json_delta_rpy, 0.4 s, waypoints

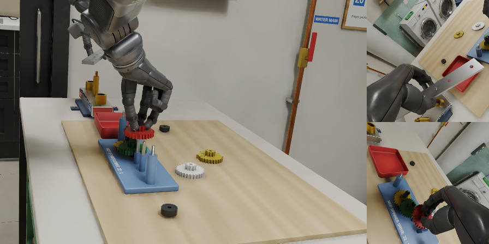R 439 -27 105, 2 1 -100, 85 52 2, 9, tips 14 33 124, 25 56 126, 6 58 125, -10 43 56, -22 42 51. L 424 322 182, 0 0 -100, -94 35 0, 23, tips 16 -27 125, 25 -64 125, 6 -65 125, -10 -43 56, -22 -42 51. Base. Camera 194 -827 355, 37 89 -28, 93 -36 10

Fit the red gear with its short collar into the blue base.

{"right": {"position": {"x": -0.2, "y": 0.0, "z": -7.6}, "rotation": {"roll": -0.1, "pitch": 0.1, "yaw": -0.5}, "grip": 0.00, "thumb": {"thumb_x": 2.7, "thumb_y": 11.9, "thumb_z": -3.9}, "index": {"index_x": -2.1, "index_y": -7.9, "index_z": -2.8}, "middle": {"middle_x": -0.2, "middle_y": -5.0, "middle_z": -2.0}, "ring": {"ring_x": -0.3, "ring_y": -0.1, "ring_z": -0.3}, "little": {"little_x": 0.7, "little_y": -0.8, "little_z": 0.6}}, "left": {"position": {"x": 0.1, "y": -0.1, "z": 0.4}, "grip": 0.08, "thumb": {"thumb_x": 2.5, "thumb_y": -21.3, "thumb_z": -6.1}, "index": {"index_x": -2.4, "index_y": 12.0, "index_z": -3.7}, "middle": {"middle_x": -0.4, "middle_y": 8.3, "middle_z": -3.2}, "ring": {"ring_x": -0.2, "ring_y": -0.3, "ring_z": -0.1}, "little": {"little_x": 0.4, "little_y": 0.0, "little_z": -0.1}}, "base": {"forward": 0.0, "left": 0.1, "turn_left": 0.0}}
